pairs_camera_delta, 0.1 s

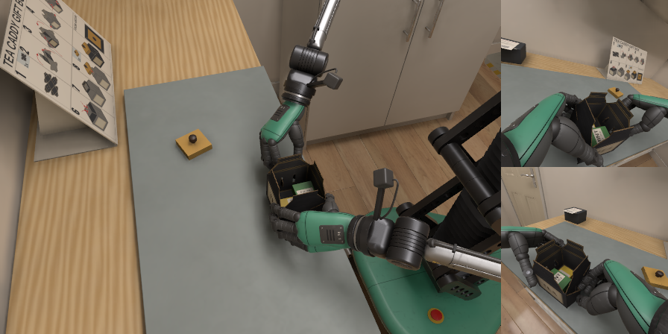R 83 6 875, 27 88 39, -87 40 -29, 7, tips 14 36 125, 21 58 126, 4 58 125, -12 58 122, -27 61 110. L 97 71 804, -19 -26 95, 97 -20 14, 93, tips 15 9 124, 21 -100 125, 4 -98 125, -12 -98 122, -28 -93 108. Base. Camera 742, -2 -63 -77

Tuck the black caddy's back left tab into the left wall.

R: position x=+2 y=+1 z=+0 rotation rx=+0.2 ry=+6.3 rz=+7.7 grip=-1 thumb thumb_x=+1 thumb_y=+0 thumb_z=+0 index index_x=+0 index_y=+0 index_z=+0 middle middle_x=+0 middle_y=-1 middle_z=+0 little little_x=+0 little_y=+0 little_z=+0 | L: position x=+2 y=+2 z=+4 rotation rx=-0.1 ry=+0.5 rz=-0.2 grip=-15 thumb thumb_x=-2 thumb_y=-16 thumb_z=+3 index index_x=-1 index_y=+10 index_z=+2 middle middle_x=+0 middle_y=+9 middle_z=+0 ring ring_x=+0 ring_y=+2 ring_z=+0 little little_x=+0 little_y=+0 little_z=+0 | base forward=+0 left=+0 turn_left=+0.0
